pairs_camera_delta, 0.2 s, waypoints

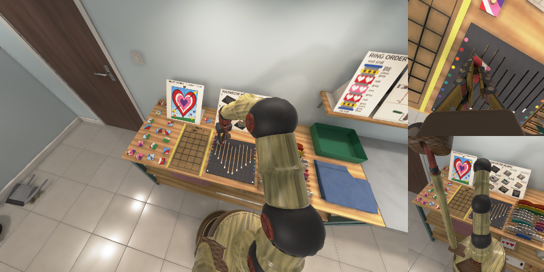R 122 26 964, 0 55 84, 96 -23 15, 9. Base. Camera 901, 0 -56 -83

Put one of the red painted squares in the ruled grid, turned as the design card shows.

position x=-58 y=+14 z=+0 rotation rx=-0.4 ry=-2.3 rz=-2.7 grip=-9
